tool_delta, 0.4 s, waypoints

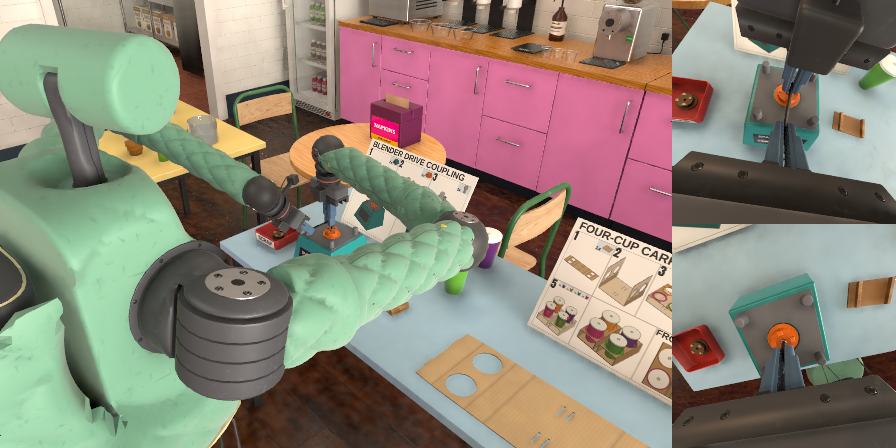R -27 770 1312, 0 100 0, 64 0 -76, 4. L -85 768 1262, 51 74 43, 65 0 -76, 4. Base. Camera 946, -1 51 86, 100 1 0

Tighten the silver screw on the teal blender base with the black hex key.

R499499502500500521496 L501483502486499517496 B500500500
